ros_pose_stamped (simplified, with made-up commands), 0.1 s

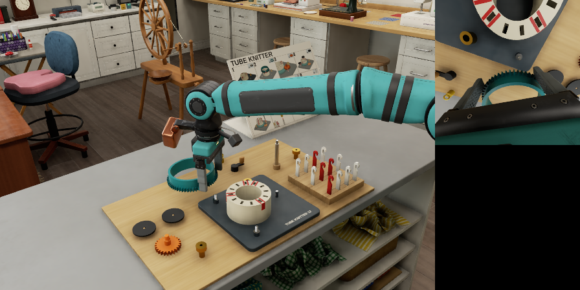R 681 287 85, 0 0 -100, -50 86 0, 102. Camera -82 839 674, 71 -54 -46, -62 -78 -5
pose: {position: {x: 0.6809, y: 0.2868, z: 0.0847}, orientation: {x: -0.260, y: 0.966, z: -0.002, w: 0.001}}
gripper: {position: 0.1015}

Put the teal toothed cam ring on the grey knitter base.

pose: {position: {x: 0.6274, y: 0.2477, z: 0.1166}, orientation: {x: -0.498, y: 0.867, z: 0.002, w: 0.002}}
gripper: {position: 0.0969}
